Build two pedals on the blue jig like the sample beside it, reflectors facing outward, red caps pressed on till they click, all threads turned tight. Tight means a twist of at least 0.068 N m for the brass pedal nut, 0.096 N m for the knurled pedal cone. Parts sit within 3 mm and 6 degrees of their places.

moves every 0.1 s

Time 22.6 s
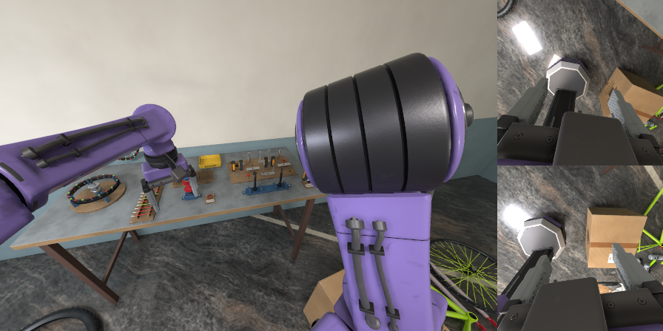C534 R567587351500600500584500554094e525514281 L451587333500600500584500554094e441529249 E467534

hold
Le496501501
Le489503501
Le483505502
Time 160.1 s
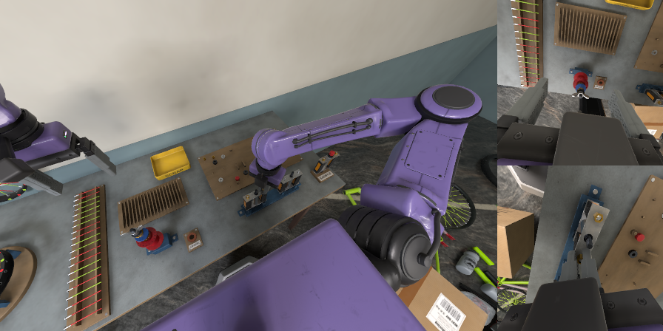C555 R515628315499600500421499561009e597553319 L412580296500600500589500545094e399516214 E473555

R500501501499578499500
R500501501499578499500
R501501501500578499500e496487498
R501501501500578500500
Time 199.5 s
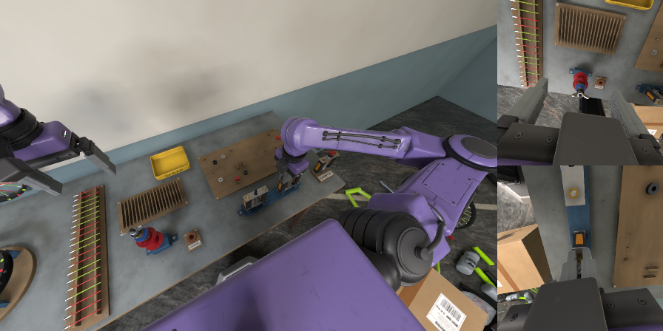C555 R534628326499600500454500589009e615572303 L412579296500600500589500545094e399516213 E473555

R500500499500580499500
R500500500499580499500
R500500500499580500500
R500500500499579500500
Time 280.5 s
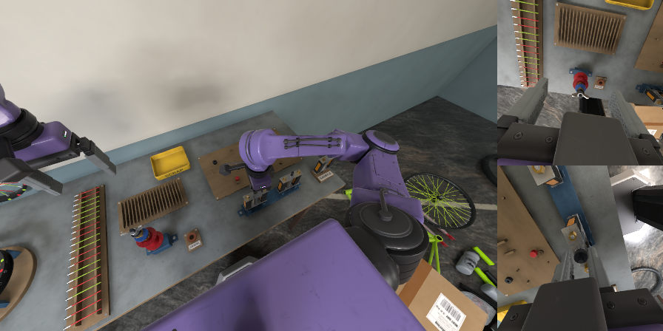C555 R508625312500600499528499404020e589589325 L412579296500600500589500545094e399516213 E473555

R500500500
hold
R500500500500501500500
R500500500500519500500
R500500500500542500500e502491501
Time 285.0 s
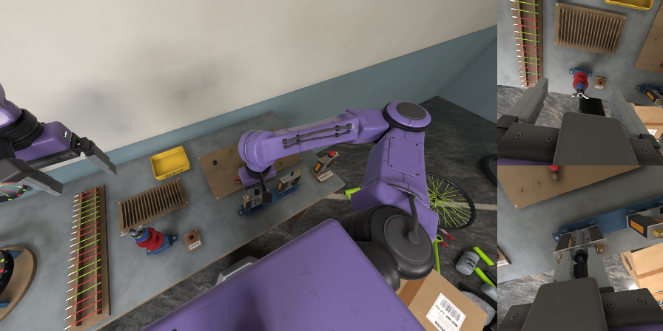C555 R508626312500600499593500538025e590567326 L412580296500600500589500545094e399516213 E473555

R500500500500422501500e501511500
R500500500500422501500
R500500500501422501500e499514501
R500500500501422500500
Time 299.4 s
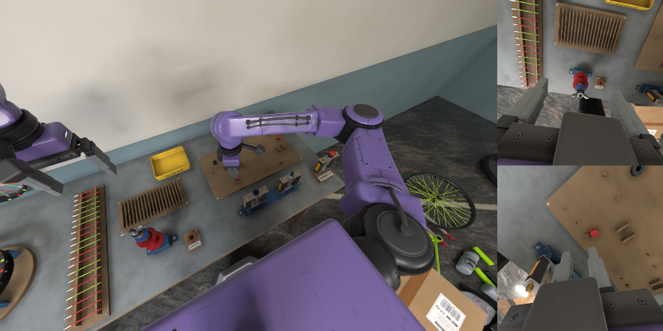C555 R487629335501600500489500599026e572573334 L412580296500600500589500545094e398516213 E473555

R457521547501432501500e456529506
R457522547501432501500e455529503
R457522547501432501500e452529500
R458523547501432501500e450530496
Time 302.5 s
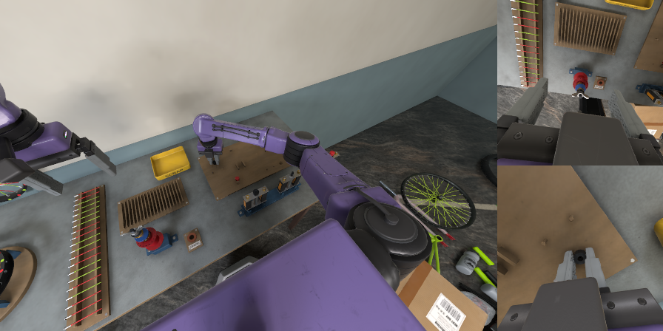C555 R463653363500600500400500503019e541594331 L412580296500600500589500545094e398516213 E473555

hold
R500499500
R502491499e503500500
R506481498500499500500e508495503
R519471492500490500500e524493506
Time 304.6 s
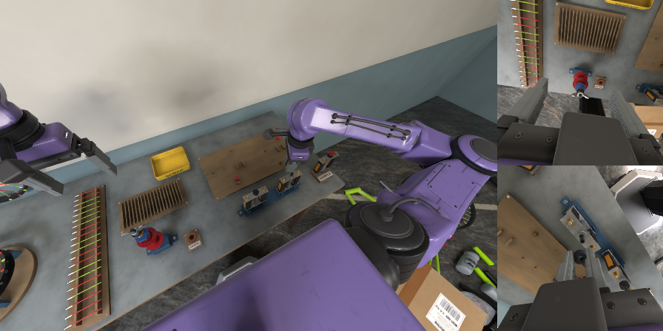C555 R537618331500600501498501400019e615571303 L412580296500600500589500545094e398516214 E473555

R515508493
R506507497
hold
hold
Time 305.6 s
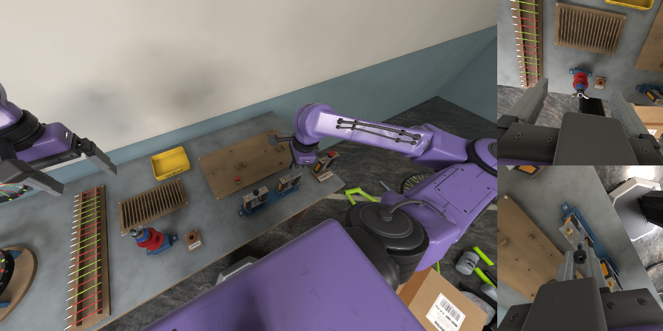C555 R541620329500600500507500400019e618569297 L412580296500600500589500545094e398516214 E473555

R501506500
R500505500
hold
hold
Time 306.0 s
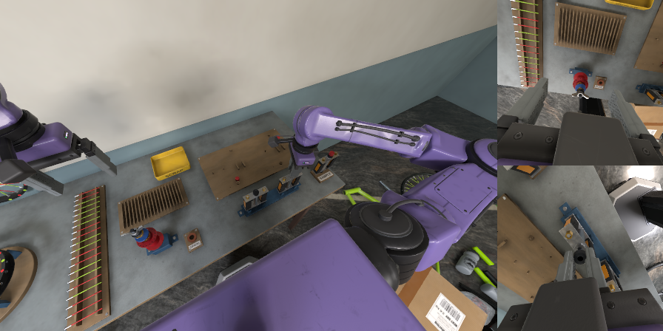C555 R541622329500600500507500400019e618569297 L412580296500600500589500545094e398516214 E473555

hold
hold
R500504500
R500508500
R500511500
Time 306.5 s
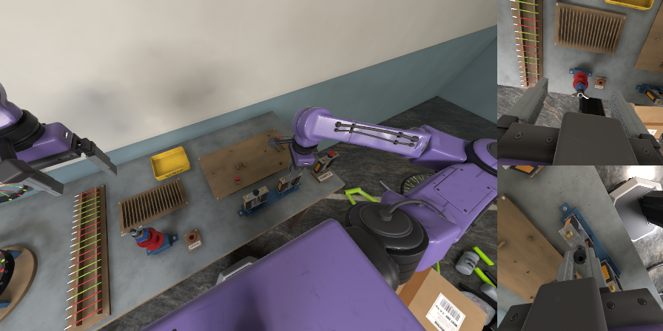C555 R541623329500600500507500400019e618569297 L412580296500600500589500545094e398516214 E473555

R500511500500504500500
R500508500500525500500
R500505500500548500500
R500502500500567500500
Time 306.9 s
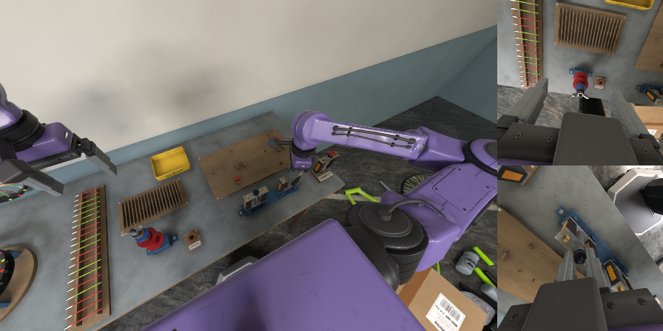C555 R541626330500600500486500401019e618569297 L412580296500600500589500545094e398516214 E473555

R500502500500576500500
R500502500500579500500
R500502500500580500500
R500502500500580500500
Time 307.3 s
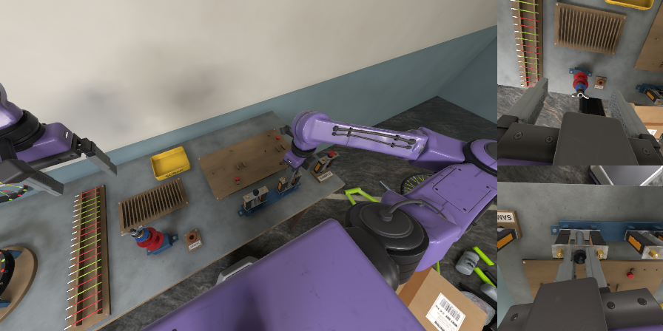C555 R541626330499600501417500444019e618569297 L412580296500600500589500545094e398516214 E473555

R500502500500581500500
R500502500499581500500
R500502500499581500500
R500502500499581500500
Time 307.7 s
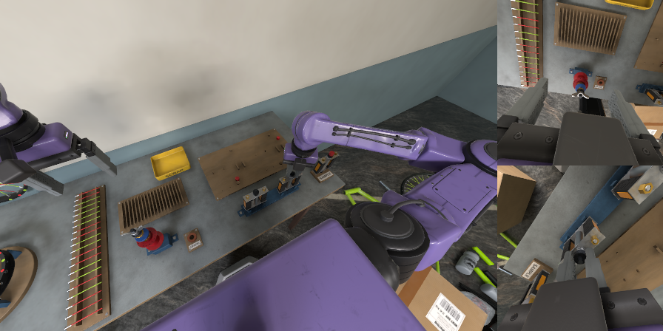C555 R541626330500600501404500529019e618569297 L412580296500600500589500545094e398516214 E473555

R500502500500581500500
R500502500500581500500
R500502500500581500500
R500502500499581500500e500496500 Le501500500
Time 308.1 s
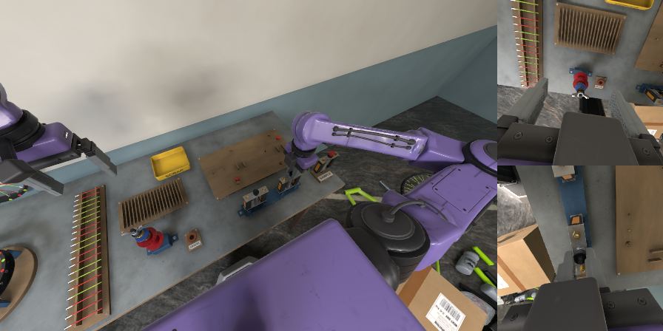C555 R541626330500600501462499592019e618569297 L412580296500600500589500545094e398516214 E473555

R500502500499581500500
R500502500500581500500
R500502500500581500500
R500502500500581500500
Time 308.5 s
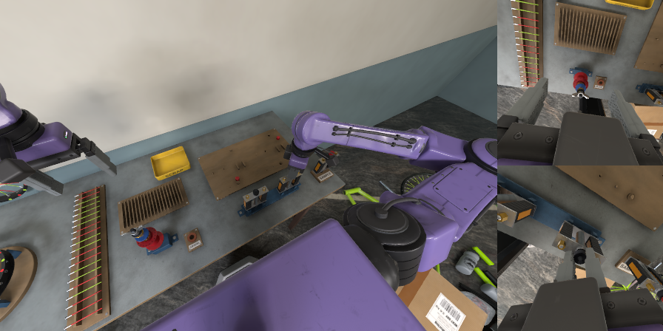C555 R541626330500600501537499593019e618568297 L412580296500600500589500545094e399516214 E473555

R499502500500580501500
R499502500500580500500
R500502500500581500500
R500502501500581500500
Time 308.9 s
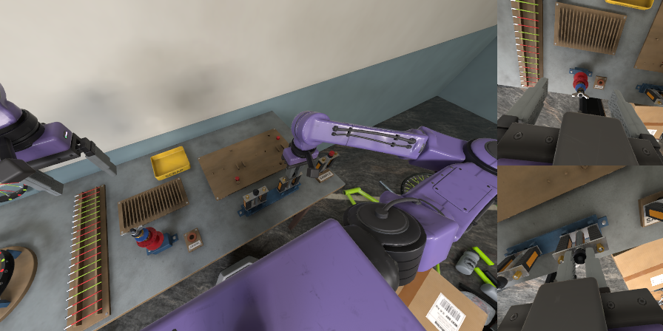C555 R541626329500600500598500520019e618568298 L412580296500600500589500545094e398516214 E473555

R500502501500581501500
R500502501500581501500
R500502501500577500500
R500502501500557500500
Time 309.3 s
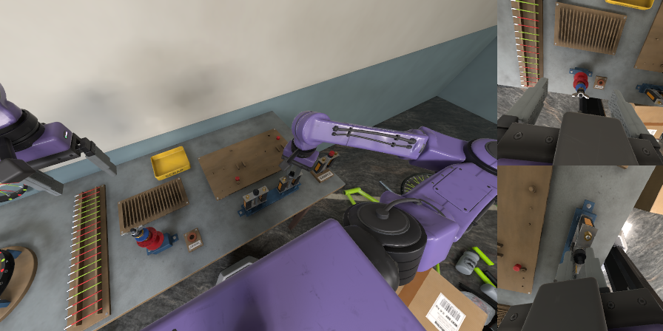C555 R541626330500600500584500446019e618569297 L412580296500600500589500545094e399516214 E473555

hold
hold
hold
hold
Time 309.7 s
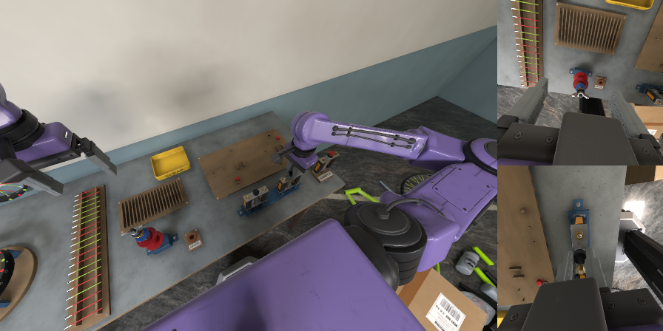C555 R541626330500600500558500418019e618569298 L412580296500600500589500545094e399516214 E473555

hold
R500500501
hold
hold
hold
R500500500
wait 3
R500500500500500500510
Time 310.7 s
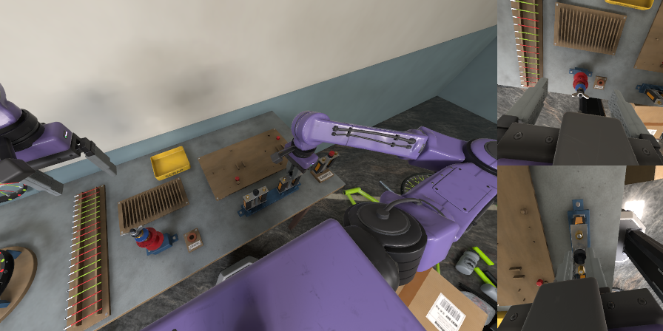C555 R541626329500600500557500418019e618569297 L412580296500600500589500545094e399516214 E473555

R500500500500500500506
hold
R500500500500485500500
R500501500500462500500
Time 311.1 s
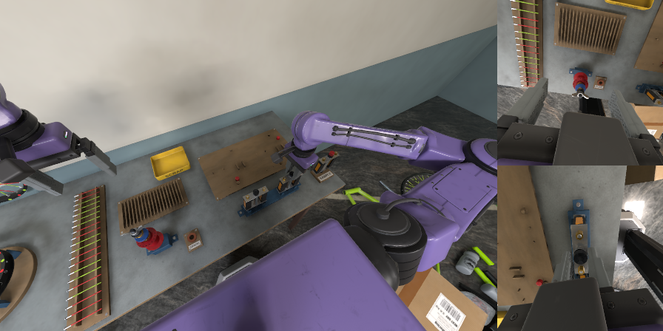C555 R541626329500600500560500420025e618569297 L412580296500600500589500545094e399516213 E473555

R500501500500441500500
R500500500500430500500
R500499500500425500500
R500499500500423500500
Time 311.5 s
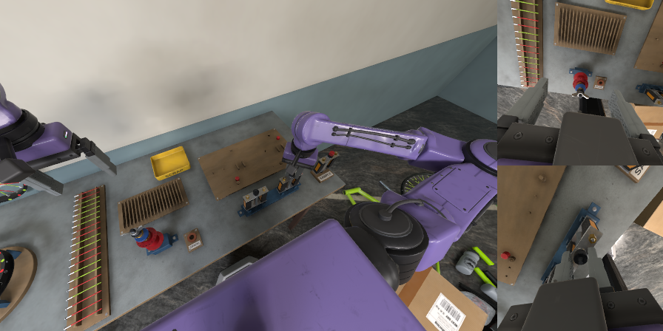C555 R541626329500600500597500476025e618569297 L412580296500600500589500545094e399516213 E473555

R500499500500422500500
R500500500500422500500
R500500500500422500500
R500500500500422500500
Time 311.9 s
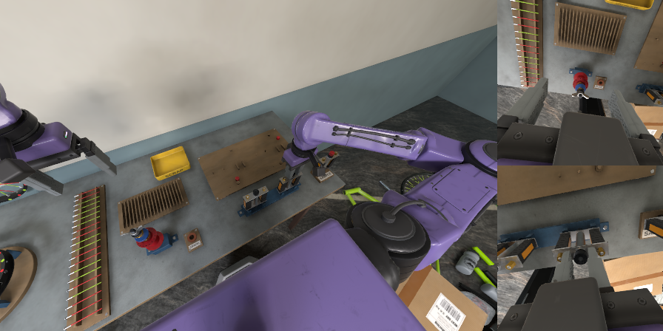C555 R541626329500600500582500558025e618570297 L412580296500600500589500545094e399516214 E473555

R500500500500422500500
R500500500500422500500
R500500500500422500500
R500500500500422500500
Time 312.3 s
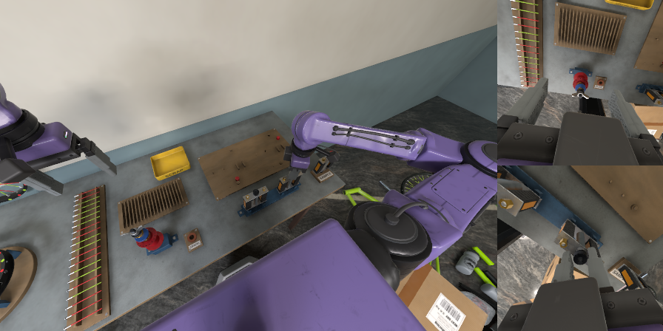C555 R541626329500600500510500600025e618570297 L412580296500600500589500545094e399516214 E473555

R500500500500422500500e500498499
R500500500500422500500
R500500500500423500500
R500500500500423500500
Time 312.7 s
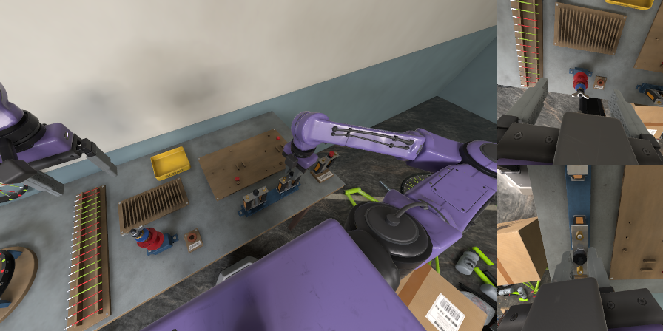C555 R541627330500600500431500573025e618570298 L412580296500600500589500545094e398516214 E473555

R500500500500422500500
R500499500501422501500
R500500500500422501500
R501500500500422500500
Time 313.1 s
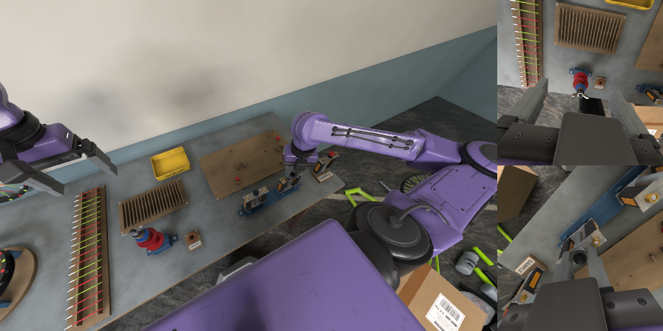C555 R541626330500600500400500496025e618571297 L412580296500600500589500545094e398516214 E473555

R500500499500437500500
R500500500500460500500
hold
hold
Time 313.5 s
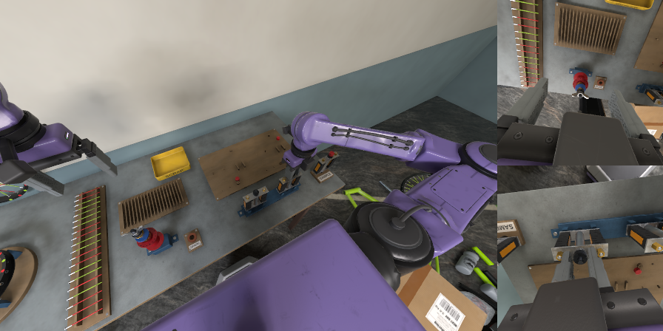C555 R541627329500600500417500444025e618571297 L412580296500600500589500545094e398516214 E473555

hold
hold
R500499500500500500486
hold
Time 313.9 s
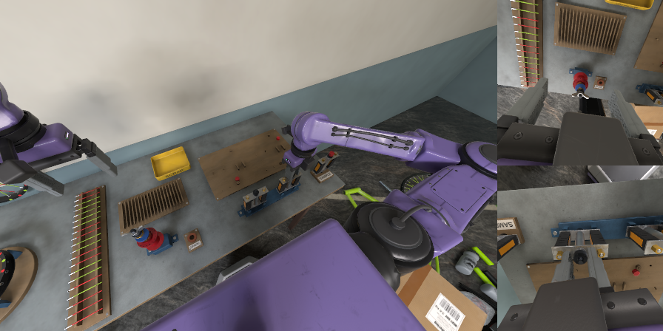C555 R541627329500600500418500443019e618571297 L412580296500600500589500545094e398516214 E473555

hold
hold
hold
R500500500500515500500
R500500500500538500500
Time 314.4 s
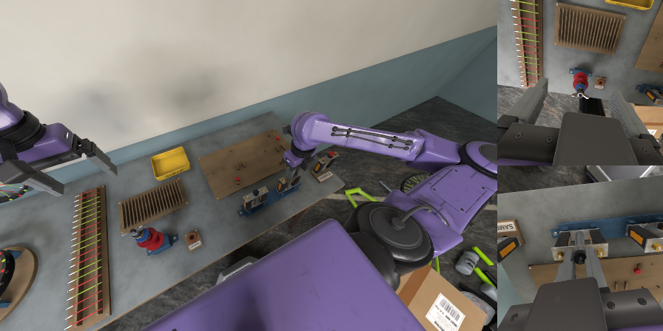C555 R541627330500600500414500449019e618571298 L412580296500600500589500545094e398516214 E473555

R500500500500559500500
R500500500500571500500
R500500500500575500500
R500500500500577500500
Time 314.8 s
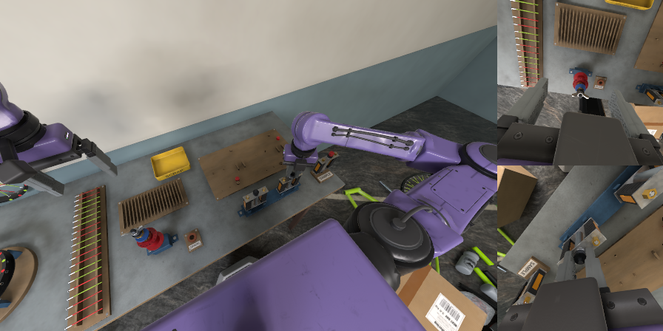C555 R541627330500600500401500512019e618571297 L412580296500600500589500545094e398516214 E473555

R500500500500578500500
R500500500500578500500
R500500500500578500500
R500500500500578500500
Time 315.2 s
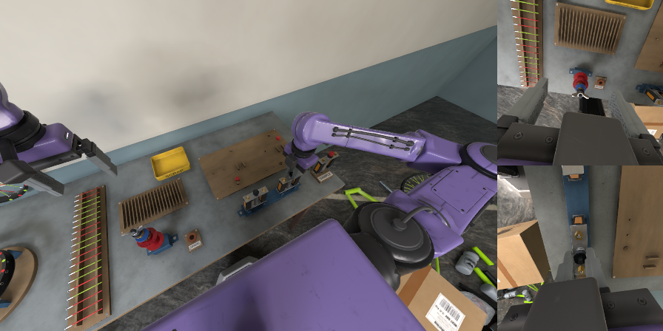C555 R541627330500600500453500588019e619571297 L412580296500600500589500545094e398516214 E473555

R500500500500578500500
R500500500500578500500
R500500500500578500500
R500500500500578500500
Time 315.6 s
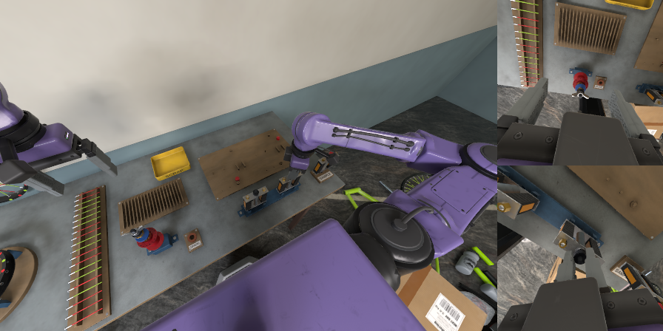C555 R541627329500600500525500597019e619571297 L412580296500600500589500545094e398516214 E473555

R500500500500578500500
R500500500500578500500
R500500501500578500500
R500500501499578500500e499496501 Le500500500
